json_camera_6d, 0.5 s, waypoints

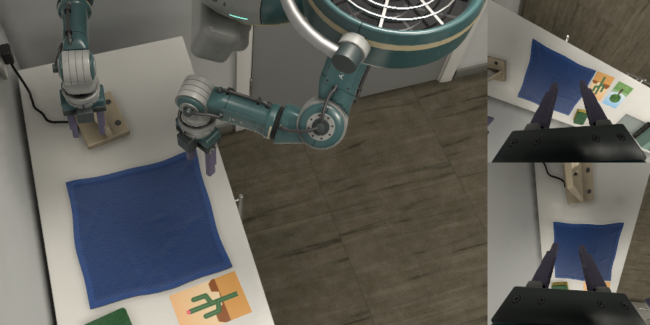R -321 -67 1401, -11 45 89, 97 -14 20, 41. L -87 -1 1363, -2 50 87, 74 58 -32, 43. Camera 1439, 2 -50 -87
{"right": {"position": [-0.321, -0.067, 1.401], "rotation": [-0.215, -0.883, 0.417, 0.970, -0.143, 0.197], "gripper": 0.041}, "left": {"position": [-0.087, -0.001, 1.363], "rotation": [0.667, -0.639, 0.383, 0.745, 0.584, -0.323], "gripper": 0.043}}

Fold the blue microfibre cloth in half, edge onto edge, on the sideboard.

{"right": {"position": [-0.333, 0.005, 1.378], "rotation": [-0.871, -0.490, 0.037, 0.434, -0.731, 0.526], "gripper": 0.030}, "left": {"position": [-0.092, 0.003, 1.382], "rotation": [0.847, -0.452, 0.278, 0.531, 0.737, -0.418], "gripper": 0.030}}
